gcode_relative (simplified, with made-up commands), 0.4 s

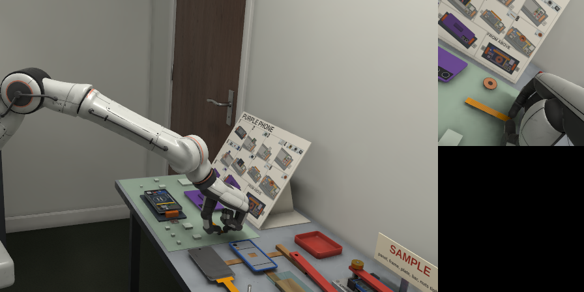R 671 -380 794, 2 7 -100, 96 -27 0, 0, tips 25 52 154, 26 80 157, 9 62 91, -14 59 81, -31 59 73. Base. Camera -102 -1286 1395, 61 75 -28, 79 -61 8

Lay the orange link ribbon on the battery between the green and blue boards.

G91 G1 X-0.4 Y-0.1 Z10.8
M100 (middle) 0.0 1.0 -1.1
M100 (ring) -0.3 1.4 -0.6
